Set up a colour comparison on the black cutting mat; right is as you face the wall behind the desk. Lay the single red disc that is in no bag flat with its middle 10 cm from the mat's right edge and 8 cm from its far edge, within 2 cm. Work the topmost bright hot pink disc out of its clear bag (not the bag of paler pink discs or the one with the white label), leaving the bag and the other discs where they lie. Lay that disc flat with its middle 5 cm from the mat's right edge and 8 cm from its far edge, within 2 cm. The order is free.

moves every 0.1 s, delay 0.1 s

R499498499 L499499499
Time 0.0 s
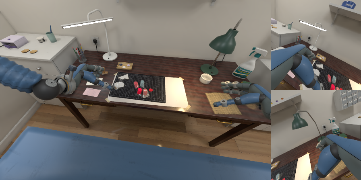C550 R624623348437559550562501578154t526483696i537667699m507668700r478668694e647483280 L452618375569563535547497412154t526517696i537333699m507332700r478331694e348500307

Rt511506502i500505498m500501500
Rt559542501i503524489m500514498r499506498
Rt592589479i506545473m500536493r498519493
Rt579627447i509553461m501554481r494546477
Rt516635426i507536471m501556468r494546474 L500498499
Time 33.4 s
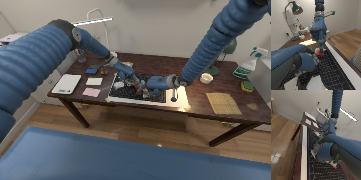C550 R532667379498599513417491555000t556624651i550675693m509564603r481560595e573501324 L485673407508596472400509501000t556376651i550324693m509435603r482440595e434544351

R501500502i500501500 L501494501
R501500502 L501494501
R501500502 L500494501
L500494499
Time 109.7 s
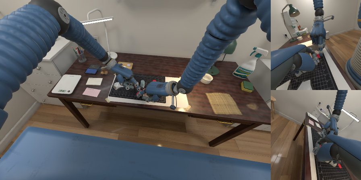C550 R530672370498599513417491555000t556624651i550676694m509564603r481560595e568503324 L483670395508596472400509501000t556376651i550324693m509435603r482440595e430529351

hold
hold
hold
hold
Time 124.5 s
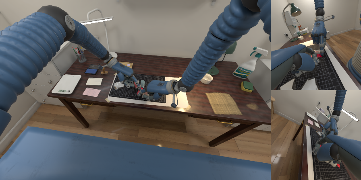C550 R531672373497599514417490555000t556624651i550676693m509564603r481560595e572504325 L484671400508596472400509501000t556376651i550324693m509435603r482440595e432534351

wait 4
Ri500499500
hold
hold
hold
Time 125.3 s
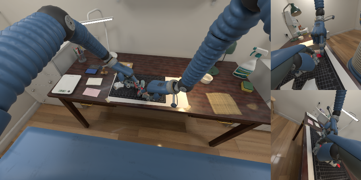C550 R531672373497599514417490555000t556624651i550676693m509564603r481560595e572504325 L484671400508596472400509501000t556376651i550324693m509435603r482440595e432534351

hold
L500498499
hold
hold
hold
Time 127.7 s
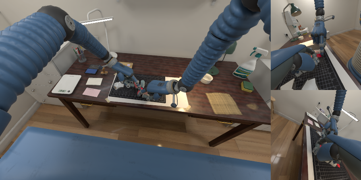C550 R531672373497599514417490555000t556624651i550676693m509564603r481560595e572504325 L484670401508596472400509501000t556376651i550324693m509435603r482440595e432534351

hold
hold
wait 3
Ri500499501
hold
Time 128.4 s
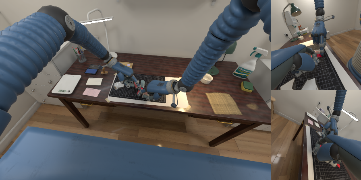C550 R531672373497599514417490555000t556624651i550676693m509564603r481560595e572504325 L484670401508596472400509501000t556376651i550324693m509435603r482440595e432534351

hold
Ri500499500
hold
hold
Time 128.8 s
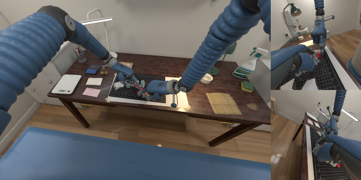C550 R531672373497599514417490555000t556624651i550676693m509564603r481560595e572504325 L484670401508596472400509501000t556376651i550324693m509435603r482440595e432534351

hold
hold
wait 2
L501499500
L501499501
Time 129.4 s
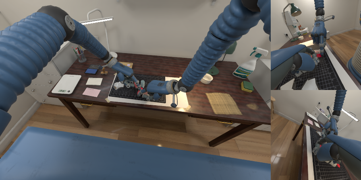C550 R531672373497599514417490555000t556624651i550676693m509564603r481560595e572504325 L484670401508596472400509501000t556376651i550324693m509435603r482440595e432534351

Ri500499500 L501499502
L501499503
L501498503
L501498503
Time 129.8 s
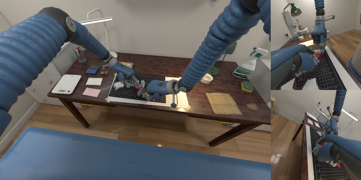C550 R531672373497599514417490555000t556624651i550676693m509564603r481560595e572504325 L484671402508596472400509501000t556376651i550324693m509435603r482440595e432536351

L501498503
L501498503
hold
hold
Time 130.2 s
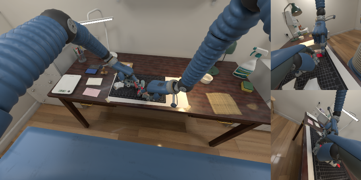C550 R531672373497599514417490555000t556624651i550676693m509564603r481560595e572504325 L484671403508596472400509501000t556376651i550324693m509435603r482440595e433537351

Ri500499501
hold
hold
hold
hold
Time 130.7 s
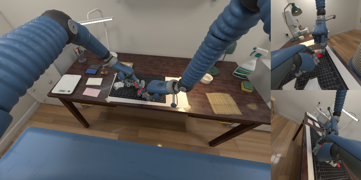C550 R531672373497599514417490555000t556624651i550676694m509564603r481560595e572504325 L484671403508596472400509501000t556376651i550324693m509435603r482440595e433537351

hold
hold
Ri500499500
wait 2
Li499501501
hold
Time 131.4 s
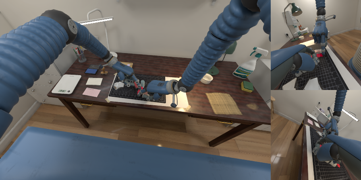C550 R531672373497599514417490555000t556624651i550676693m509564603r481560595e572504325 L484671403508596472400509501000t556376651i550324693m509435603r482440595e433537351

hold
hold
hold
hold
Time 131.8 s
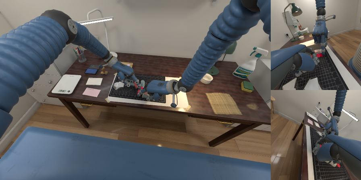C550 R531672373497599514417490555000t556624651i550676693m509564603r481560595e572504325 L484671403509596472400509501000t556376651i550325694m509435603r482440595e433537351

Li500500499
hold
hold
hold
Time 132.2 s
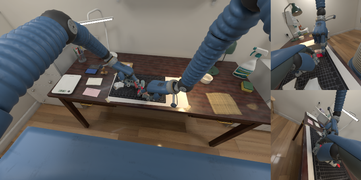C550 R531672373497599514417490555000t556624651i550676693m509564603r481560595e572504325 L484671403508596472400509501000t556376651i550325693m509435603r482440595e433537351

hold
L501498499
hold
Li500500501
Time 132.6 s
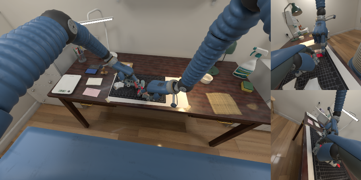C550 R531672373497599514417490555000t556624651i550676693m509564603r481560595e572504325 L484671403508596472400509501000t556376651i550324693m509435603r482440595e433537351

hold
hold
hold
hold
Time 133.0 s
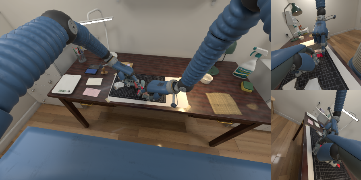C550 R531672373497599514417490555000t556624651i550676693m509564603r481560595e572504325 L484671403508596472400509501000t556376651i550324694m509435603r482440595e433537351

hold
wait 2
Li500501499
hold
hold
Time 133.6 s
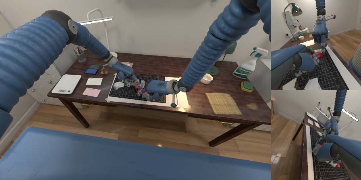C550 R531672373497599514417490555000t556624651i550676693m509564603r481560595e572504325 L484671403508596472400509501000t556376651i550325693m509435603r482440595e433537351

hold
Ri500499501
Li500500501
Li500499501
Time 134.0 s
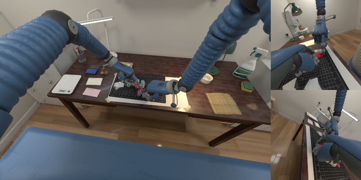C550 R531672373497599514417490555000t556624651i550676694m509564603r481560595e572504325 L484671403508596472400509501000t556376651i550325693m509435603r482440595e433537351

hold
hold
Li500501500
hold
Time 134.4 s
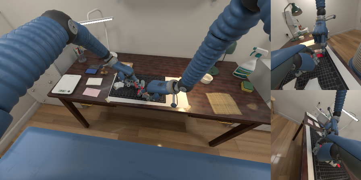C550 R531672373497599514417490555000t556624651i550676694m509564603r481560595e572504325 L484671403508596472400509501000t556376651i550324694m509435603r482440595e433537351

Ri500499500
hold
hold
Ri500499500
hold
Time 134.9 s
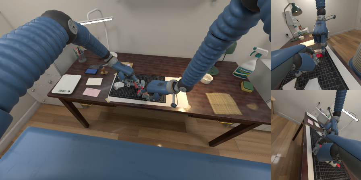C550 R531672373497599514417490555000t556624651i550676693m509564603r481560595e572504325 L484671403508596472400509501000t556376651i550324693m509435603r482440595e433537351

hold
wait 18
Ri500500501
hold
hold
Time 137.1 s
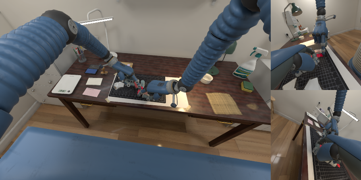C550 R531672373497599514417490555000t556624651i550676694m509564603r481560595e572504325 L484671403508596472400509501000t556376651i550325693m509435603r482440595e433537351

Ri501501500
R500500499i500499500
Ri500499499
Ri500499499
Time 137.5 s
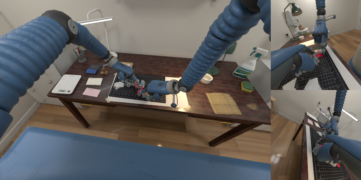C550 R531672373497599514417490555000t556624651i550676693m509564603r481560595e572504325 L484671403508596472400509501000t556376651i550325693m509435603r482440595e433537351

hold
hold
hold
Ri500499501 Li500499500
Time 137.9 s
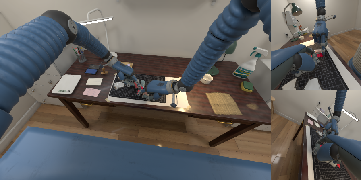C550 R531672373497599513417490555000t556624651i550676692m509564603r481560595e572504325 L484671403508596472400509501000t556376651i550324693m509435603r482440595e433537351

hold
hold
Li500501500
hold
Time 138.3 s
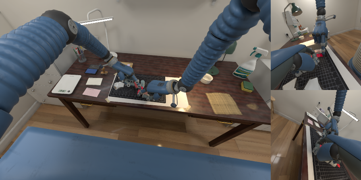C550 R531672373497599514417490555000t556624651i550676693m509564603r481560595e572504325 L484671403508596472400509501000t556376651i550324693m509435603r482440595e433537351

hold
Ri500498501
hold
hold
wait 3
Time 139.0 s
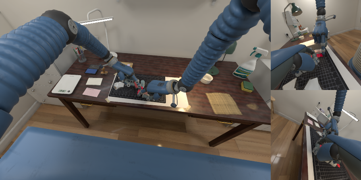C550 R531672373497599514417490555000t556624651i550675693m509564603r481560595e572504325 L484671403508596472400509501000t556376651i550324693m509435603r482440595e433537351

hold
hold
hold
hold
Ri499498500
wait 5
Ri500499501
hold
hold
Ri501498501
hold
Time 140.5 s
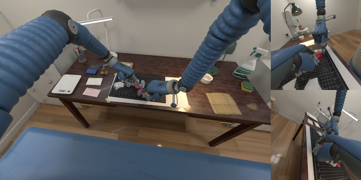C550 R531672373497599514417490555000t556624651i550676693m509564603r481560595e572504325 L484671403508596472400509501000t556376651i550324693m509435603r482440595e433537351

hold
hold
Ri500499500
hold
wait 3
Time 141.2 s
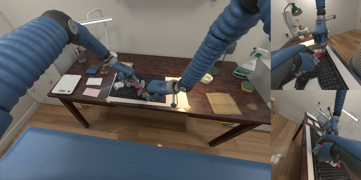C550 R531672373497599514417490555000t556624651i550675693m509564603r481560595e572504325 L484671403508596472400509501000t556376651i550324693m509435603r482440595e433537351

hold
hold
hold
hold
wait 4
